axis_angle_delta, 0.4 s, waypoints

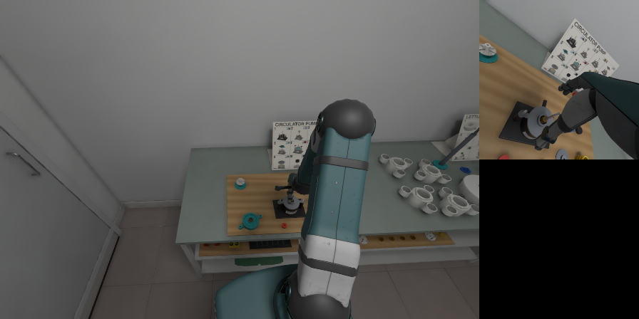R 503 -172 952, 0 1 -100, 92 -40 -1, 96, tips 16 -11 123, 23 105 125, 6 106 125. Camera 19 158 1739, 67 -12 -73, -18 -98 0

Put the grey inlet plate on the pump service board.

position: 0.3 -2.8 0.0; rotation: -0.12 0.00 -0.99 2.4; thumb: 0.0 0.0 0.0; index: 0.0 -0.1 0.0; middle: 0.0 0.1 0.0
